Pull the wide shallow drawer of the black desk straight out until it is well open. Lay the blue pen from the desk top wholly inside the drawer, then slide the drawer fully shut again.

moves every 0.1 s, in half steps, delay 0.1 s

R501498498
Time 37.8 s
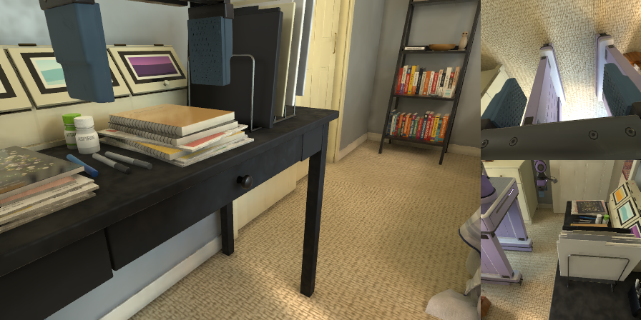C520 R487507306501600500561500580094e519357294

R506504514503500504500
R517512538508500511494
R528522564512500515500
R536530583516500522497
R538534593519500525500
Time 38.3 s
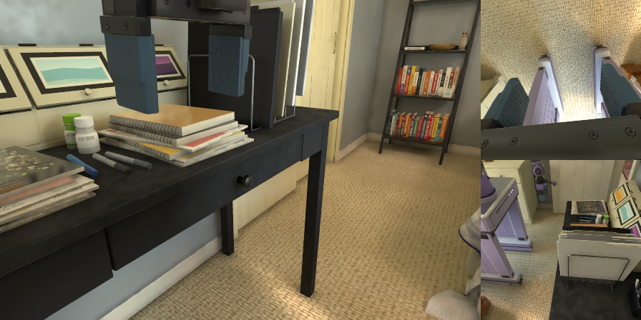C520 R491511317492599507561500580085e518359299

R539534594520500526496
R539532594521502524500
R539532596519502523497
R540532597519500525500
R539532594519500525496
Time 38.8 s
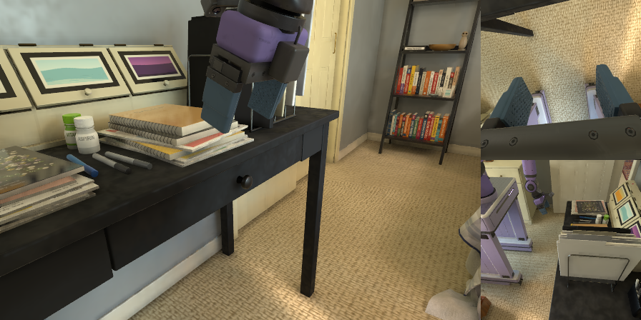C520 R503522347466591526561500579078e519372326

R538536593519500523500
R535542594519500523496
R530550591520502526500e513590594
R522556588522502527496e512602591
R514564582521500529500e514614588
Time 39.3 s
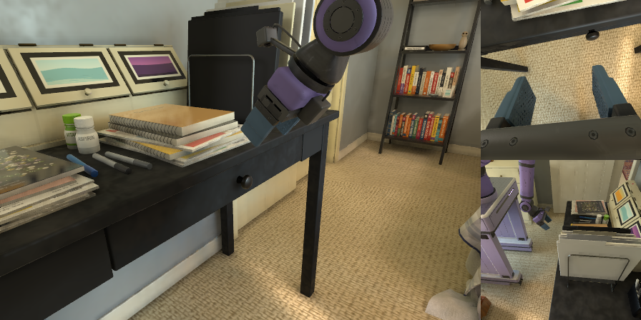C520 R512535372447574542562499579066e523394352

R509570574523500530496
R498578562523500530500
R487582547523500530500
R485572533519500525500
R486554520513500518500
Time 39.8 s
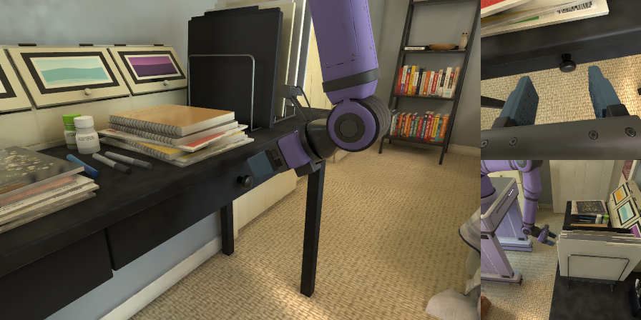C520 R511556388431548554561500579062e528429369

R489530508508500511500
R495512502504500505497
R498500499502500501497
hold
hold
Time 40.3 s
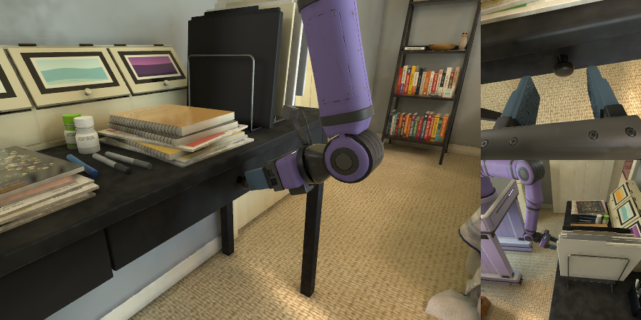C520 R510560389428542556561500579059e528436371

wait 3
R502496496
R500494496
hold
hold
R501498498500500500495
R495510506
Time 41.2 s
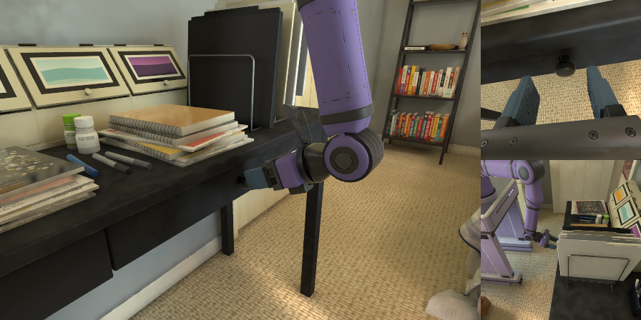C520 R509560389428542556561500579058e528436370

R482528518500502500496
R474536525
R473534527501500498500
R476526521499500497500
R481510515500500500460
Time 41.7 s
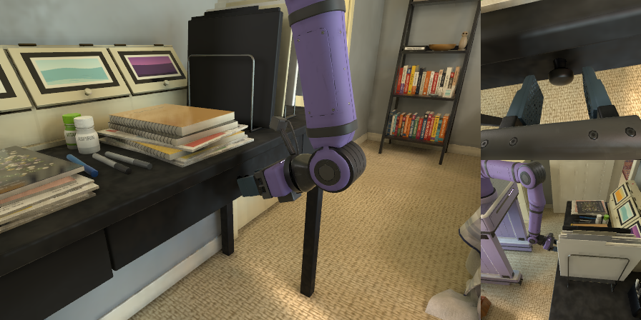C520 R504568395429542556562500579050e526443370

R489502508500500500460
R496500503500500500468
R496498503
R497498501
R501498498
R505498496
R513498488
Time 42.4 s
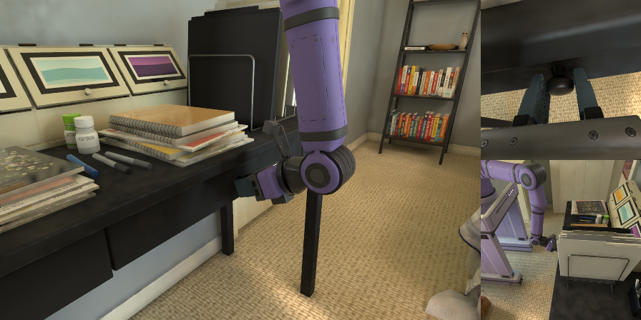C520 R502569396429542556562500579032e526443370

R523498481
R538498470
R546498463
R553498458
R560498452
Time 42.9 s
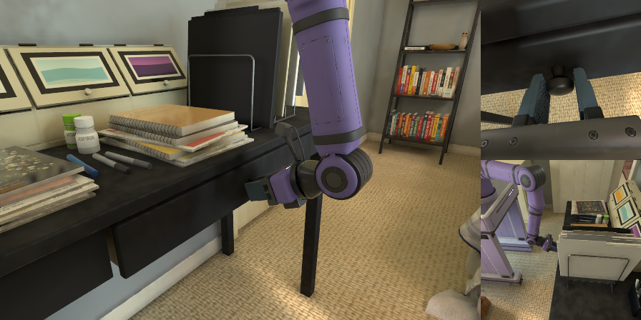C520 R509569391428542556561500579032e528444371

R566498446
R570498442
R573498441
R574498439
R572498438498502499500
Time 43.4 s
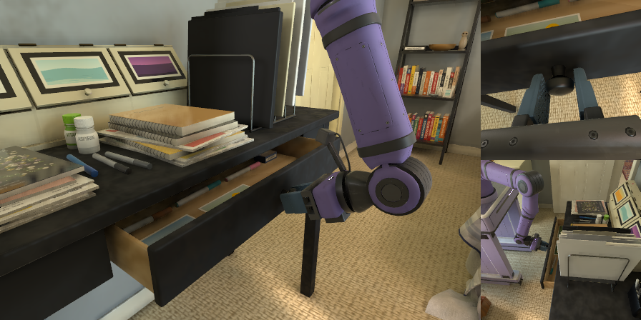C520 R528569376428542556561500579032e534451375

R571498440496500498500
R567496444
R559496450499498497500
R552496455
R545496460
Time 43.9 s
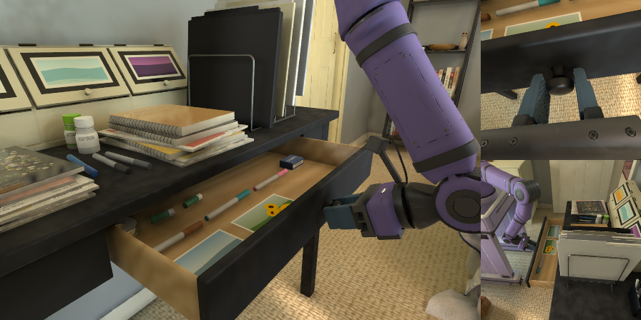C520 R543569364428543555560500580032e540459377

R537496467
R530496473
R520494479
hold
hold
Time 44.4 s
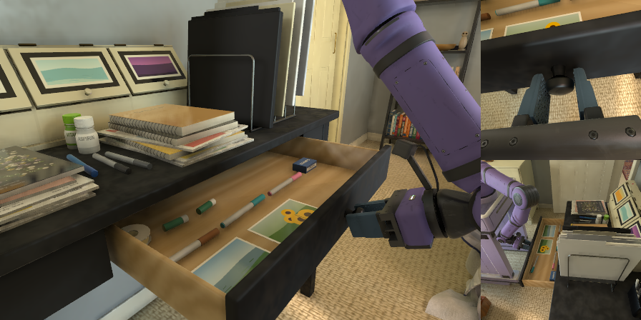C520 R549569360428544555560499580032e543462378

R501498498500500500500
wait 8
R501498498500500500518
hold
hold
hold
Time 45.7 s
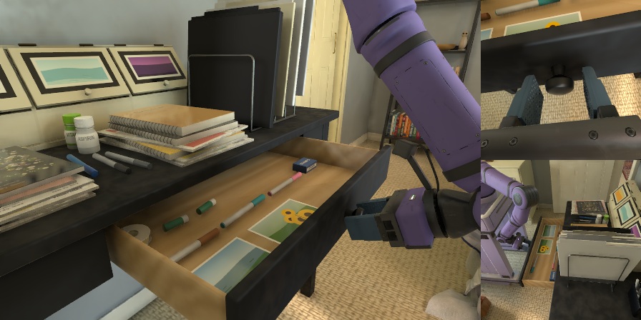C520 R549569360428544555560499580050e543462378

R499498497497500496500
R500500496488500485500
R504502493479502476500
R505502494476502472500
R505498496477502470500
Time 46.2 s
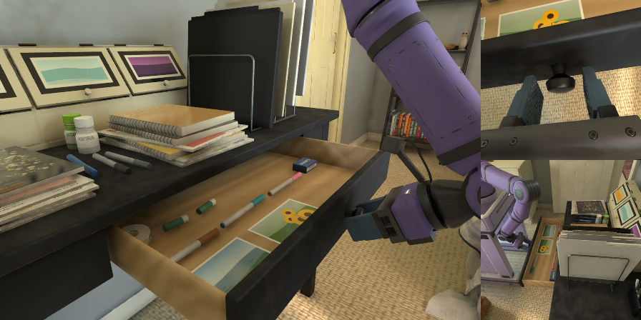C520 R550570359437561548561501579050e538453376

R505488496480502474500
R503472495481500477500
R505452494477498475500
R504436493475498474500
R500432491475500474500e468372452
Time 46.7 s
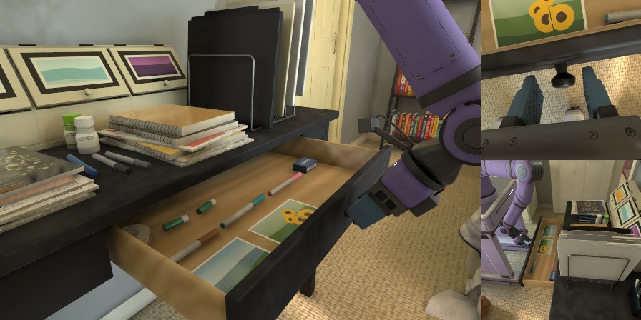C520 R551560358455583532561503579050e529428370

R493436492475500474500e472376445
R483442494475498474500
R469444495478500477500
R447442498486500484500
R428444501492502489500
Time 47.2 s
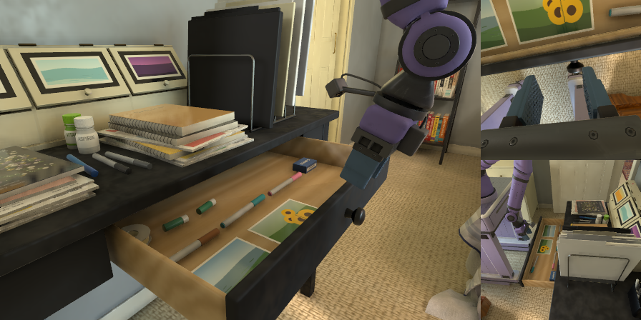C520 R543544357474596514562505578050e524396354

R411454504495502493500
R402462504496502494500
R398466502496502494500
R398466502495502493500
R399466504495502493500
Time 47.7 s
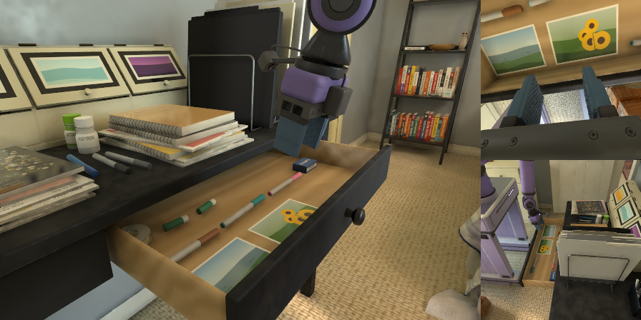C520 R516534358482598510564504577050e524380341

R401468505496502494500
R397472504496502494500
R397478504495502493500
R394480504495502493500
R394482504496502494500
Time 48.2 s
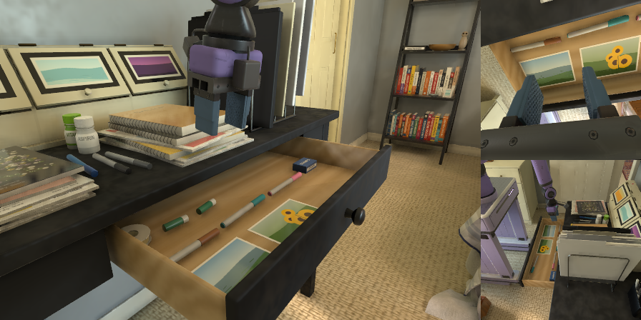C520 R488527360489599506566503575050e527379341

R395488503496502494500e485532517
R394494502496502494500e477540518
R394498504495502493500e467548512
R393498504495502493500e459552506
R395500503496502494500e456554502
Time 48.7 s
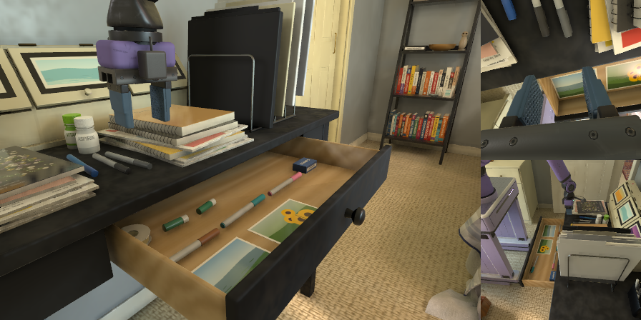C520 R458526362497600501568501573050e519390345

R402500502498502495500
R428500501497502496500
R455498500
R479498501500500500500
hold
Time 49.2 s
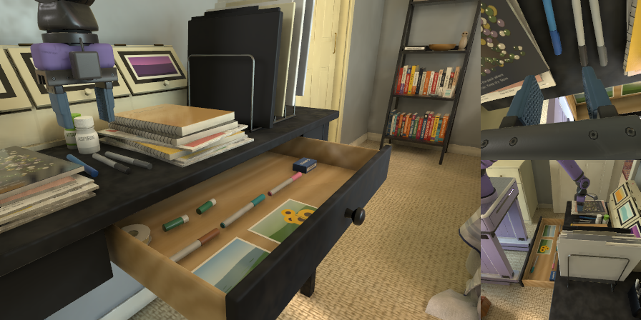C520 R441526362500600499569500573050e511400344

hold
hold
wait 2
R504498500
hold
hold
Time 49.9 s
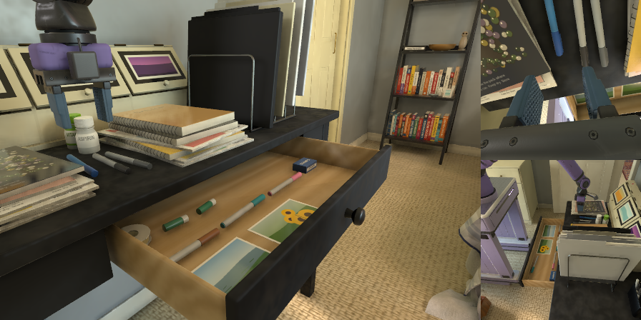C520 R441526363500600499569500573050e511399344

hold
R487512512500500500491
R473526522500500500478
R462538530
R459540533502500501493
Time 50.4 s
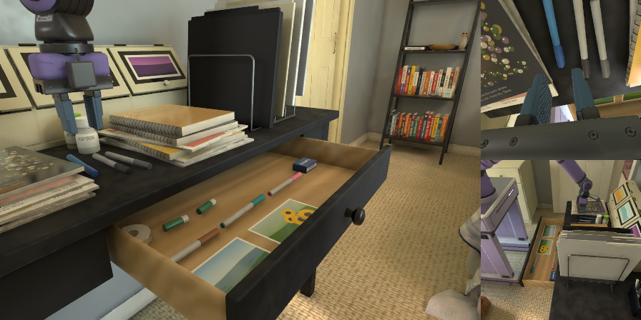C520 R436531367500600499569500573028e508408346

R467542526
R477540518
R487536512
R493534505
R497532501
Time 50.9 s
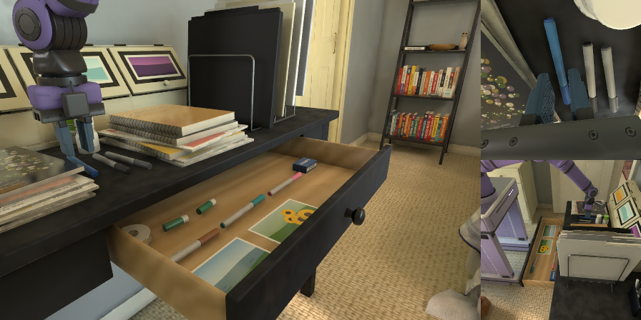C520 R430543372500600500569500573020e503421347

R501530498
R501522498
R501512498
hold
hold
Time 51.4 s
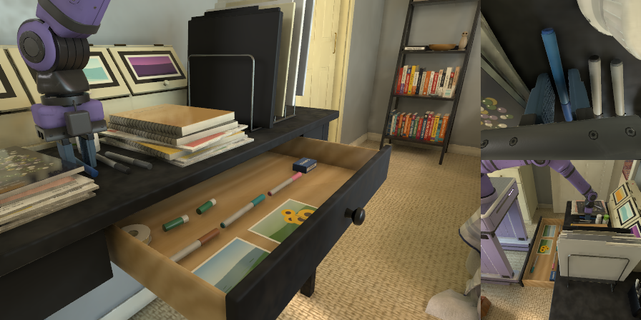C520 R430548372500600500569500573020e502426347

R501498498500500500479
hold
hold
hold
R501488498e506496505
R501468498
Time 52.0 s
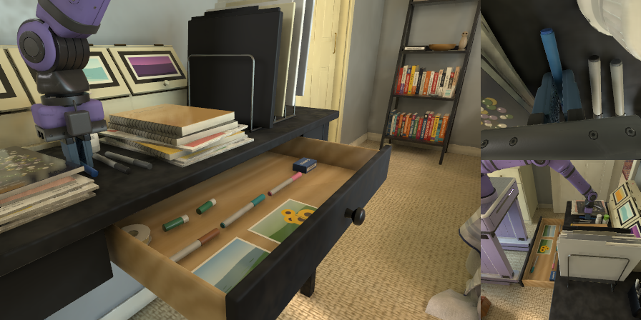C520 R430548372500600500569500573009e502425348

R502442501
R501422498
R501418498
R501432498
R501452498
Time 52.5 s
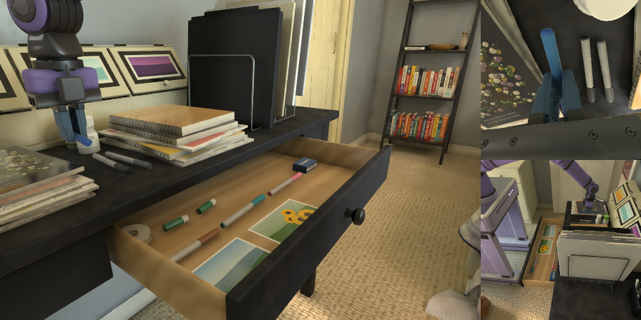C520 R430531372500600500569500573009e506412346

R503478499
hold
R501498498
hold
hold
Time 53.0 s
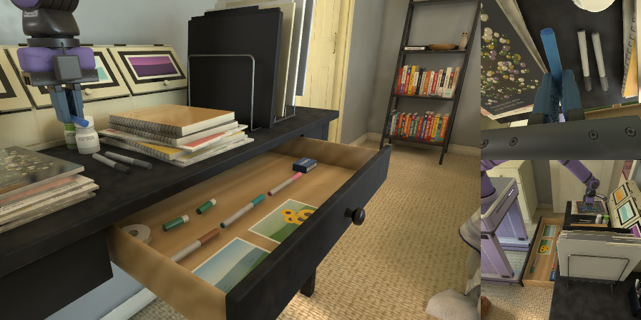C520 R430527372500600500569500573009e507410346

hold
R501498498
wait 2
R528498476500488500500
R557498455500476500500
R574496448500468500500e534448504
R582500450501464498500e538452506
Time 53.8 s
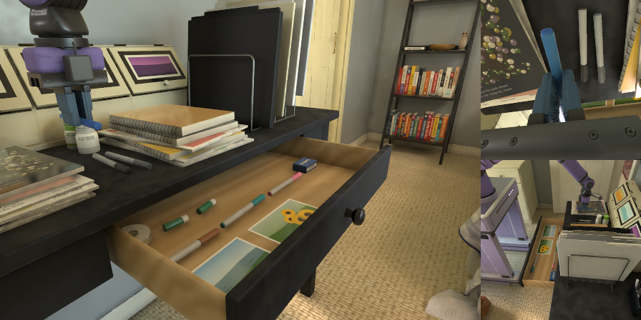C520 R440527364500600500557500582009e511402346

R587502457501462498500
R588502469500462500500
R588504486498462499500
R588506500498462499500
R587510515500464500500
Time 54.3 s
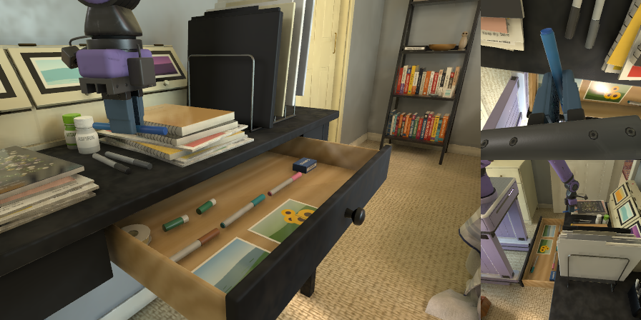C520 R464529358500600500523500597009e523392350

R588512529501464498500
R591512542501462498500
R589514550500462500500e568506548
R589514554500462500500e573510551
R589514554500462500500e573512546
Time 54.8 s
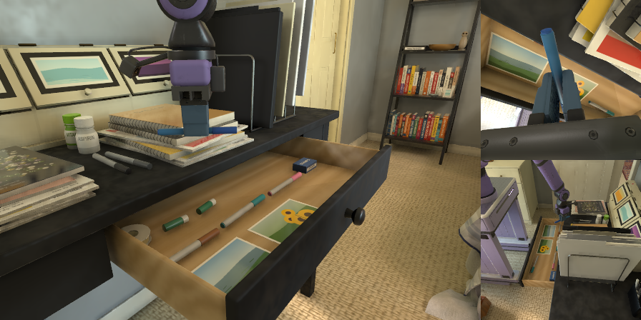C520 R488533370500600500487500599009e540392360

R591514555501462498500e577512544
R591514555501464498500
R587514554500464500500
R589516554500462500500
R591514555500462500500
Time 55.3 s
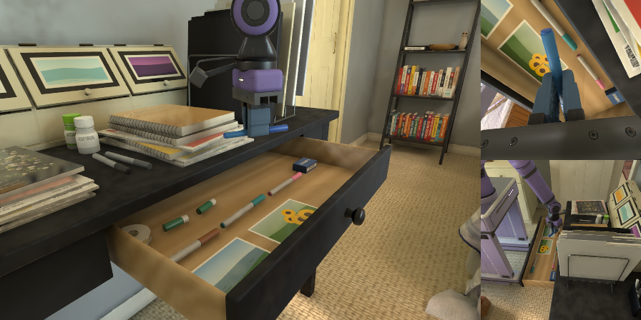C520 R513538385500600500453500588009e562396371

R589514554502464501500
R582520551503464499500
R575528547501464498500e577538526
R567540541500468500500
R555554533500474500500
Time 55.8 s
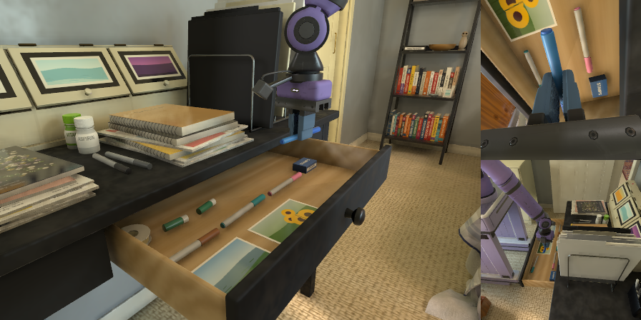C520 R535545399500600500426500567009e584405378

R537576524501484498500
R526592515
R512586506
R504568500502500501500
R501554498e490548511
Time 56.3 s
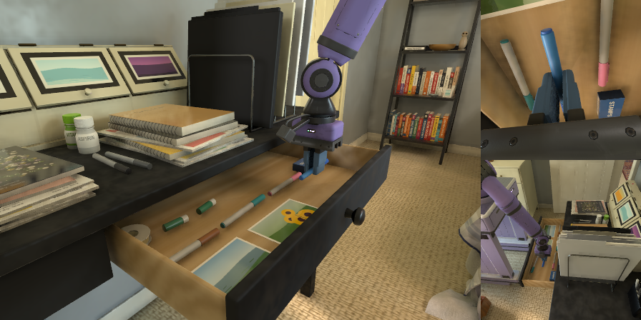C520 R541568403501600500421501562009e582423384

R498542499e495540509
R501526498e493526505
R501512498500500500515e495512502
R501504498
hold
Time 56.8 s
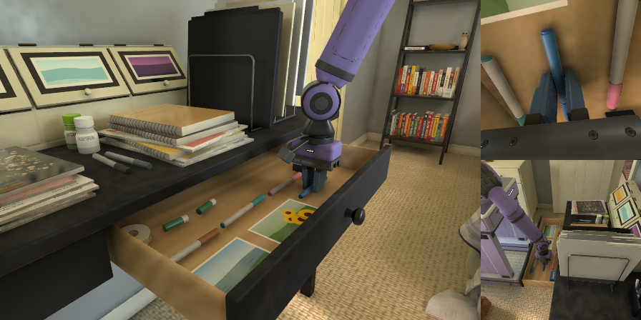C520 R541575403500600500421500562023e581429385

hold
hold
hold
R499474497
R500450496500502500500
R502434496496506503500
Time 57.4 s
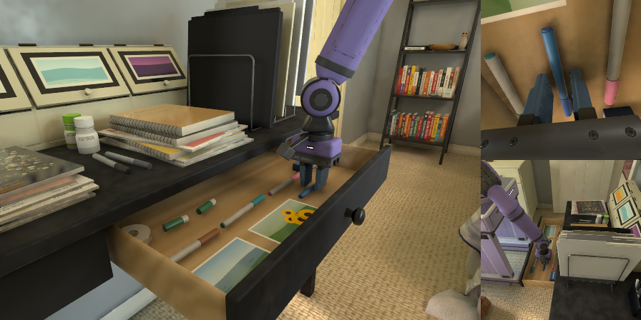C520 R541570403500600500422500562024e582425384

R499428497493512505496
R500430496489520508500
R500436491486526511496
R505444487485530512500e579486491
R507452481484532514500
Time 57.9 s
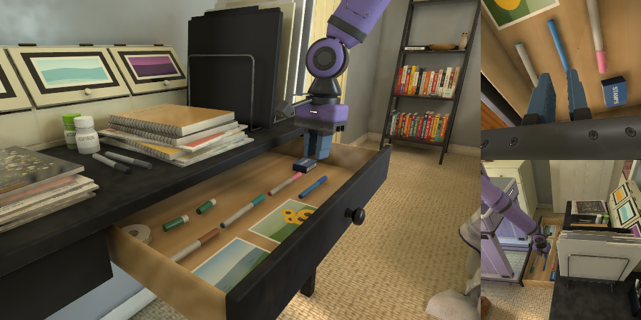C520 R541552402491599490436502577017e599416381

R513460475485530517500
R518468469487530516495
R526478462487532516500
R531486457488530519497
R533492454492530521500
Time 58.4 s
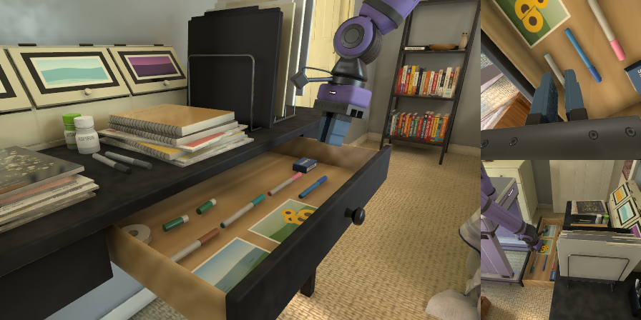C520 R547545393472594483460504592009e619414377

R536496451492532521500
R536496451493530519500
R536498451494530520500
R537498449496530521500
R538500452498530521497
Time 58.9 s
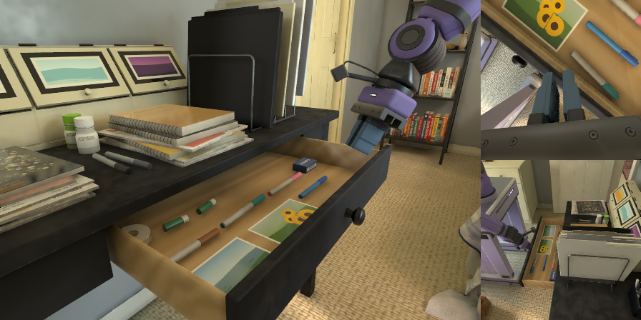C520 R556545380450586490488505599009e640416369

R533504456501530521500
R529508461502530521495
R524514470502530521500
R522522475503530520500
R514528482506530519500
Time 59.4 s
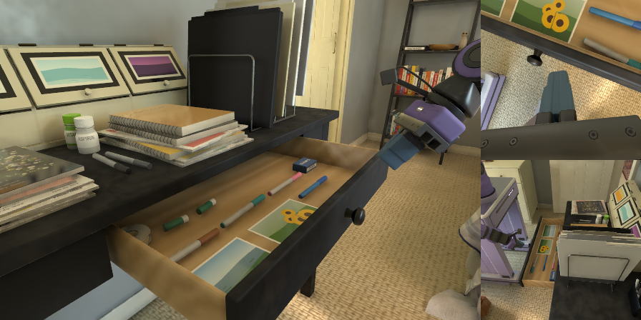C520 R564548371434574509517504598000e659427359

R509532487506530519500
R505538494508532520500
R503544499511532519500
R500550504511530517500
R498554508511530517500
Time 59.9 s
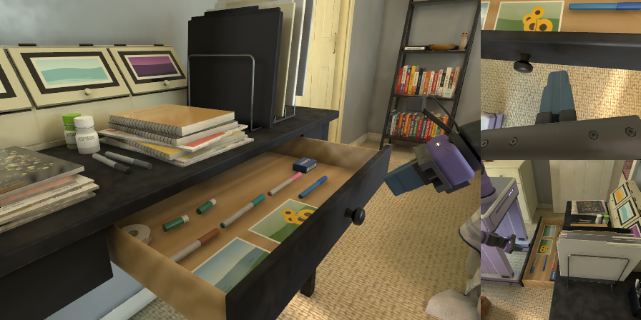C520 R565560370428560535545501589000e670451352

R493550510512530515500
R486542515512528513500
R477526518507516508500
R474512520
R471502521
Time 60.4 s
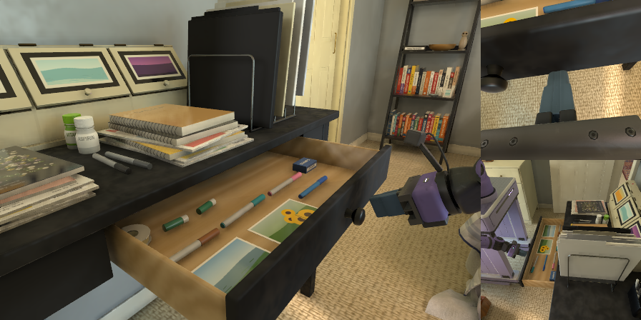C520 R560570375431550552560500580000e670472349

R469498522
R455496531e461504536
R434496545e443508550
R419496557e427506559
R415496560e420504560
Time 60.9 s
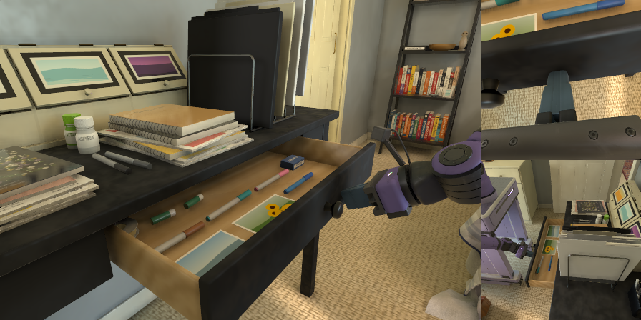C520 R548570385431550552561500579000e658473360

R411496565e416504558
R411496565e415504553
R412496563e417504548
R418494559e421502540
R432494549e435502530
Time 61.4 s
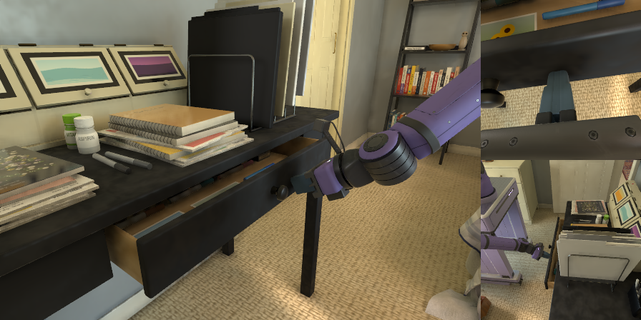C520 R526570402431551552561500580000e636473373

R448494536502500501500e451502522
R459494528e461502516
R466494523e469502511
R474494516e478502507
R481494511e484502505
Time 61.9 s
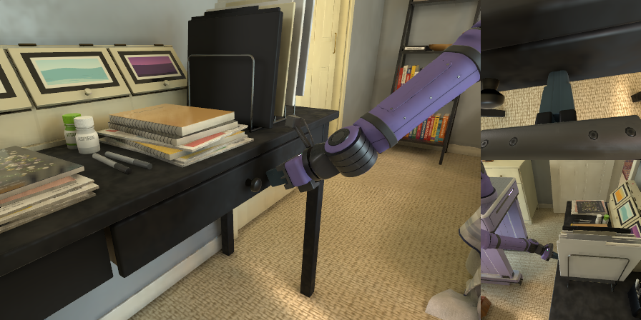C520 R516571409431550553561500579000e627474377

R485494508e487500504
R485494508e487500504
R485494508e487502504
R485494508e489502503
R487494507
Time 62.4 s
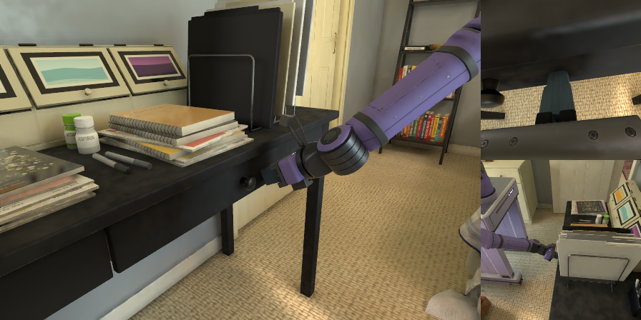C520 R514571411432550553561500579000e625474378

R488494505
R489494503
R489494503
R489494503
R488494505
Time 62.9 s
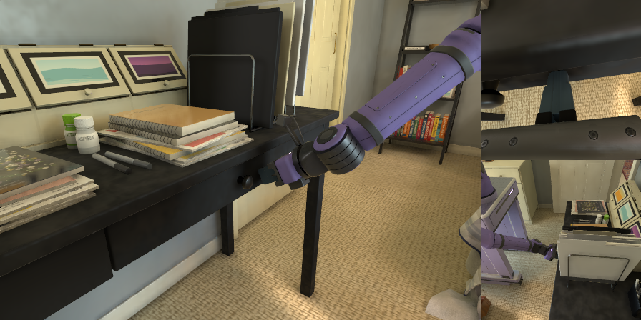C520 R512571412432550553561500579000e623474379

R488494505
R487494507
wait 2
R507492490
R529488474500500500524
R559484456500500500500e559486481
R574474443500498500540e577480472
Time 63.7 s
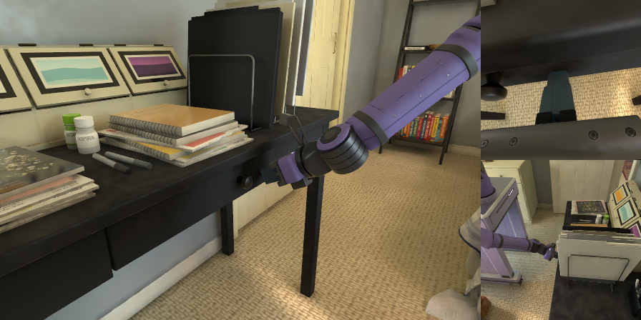C520 R516569409431550553561500579009e630472377

R577460443500500500540e580466471
R568456445500500500540e570460473
R554462456500500500534e555466476
R538470470
R517484484
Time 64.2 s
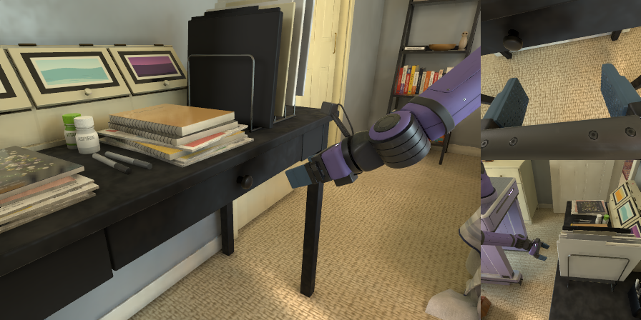C520 R534560395431550553561500579094e646463370

R505494494
hold
hold
hold
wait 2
R497498496
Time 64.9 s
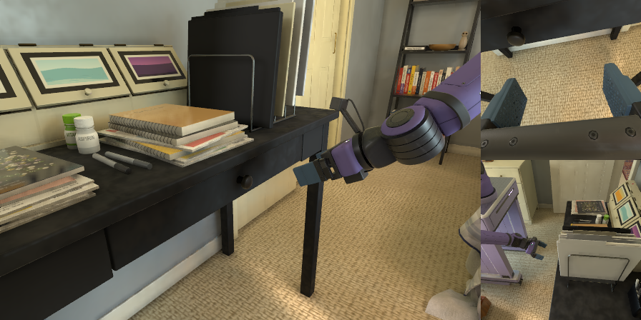C520 R536559394431550553561500579094e647463369

hold
hold
hold
hold
hold
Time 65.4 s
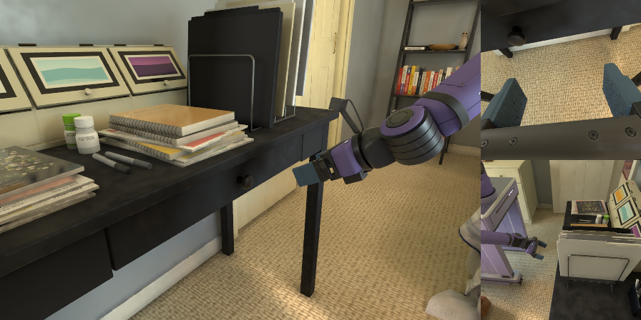C520 R535559394431550553561500579094e647463370

hold
hold
hold
hold
hold
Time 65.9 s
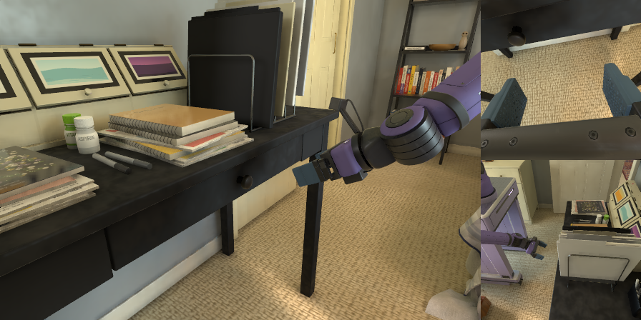C520 R535559394431550553561500579094e647463370

done
